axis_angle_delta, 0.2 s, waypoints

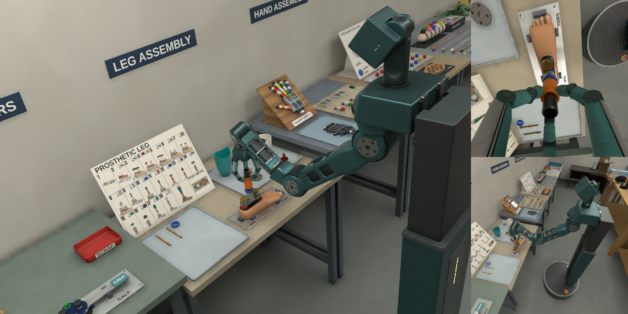R 618 12 185, 0 0 -100, -74 68 0, 26, tips 0 -20 152, 19 11 152, -19 11 152. Base. Camera -461 990 1119, 66 -57 -50, -71 -70 -14

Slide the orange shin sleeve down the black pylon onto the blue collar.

position: 0.0 0.0 -0.8; rotation: -0.04 -1.00 0.00 0.1; gripper: 1.1; thumb: 0.0 0.7 -0.3; index: -1.0 -0.5 -0.4; middle: 0.9 -0.6 -0.4
base: 0.0 0.0 0.0
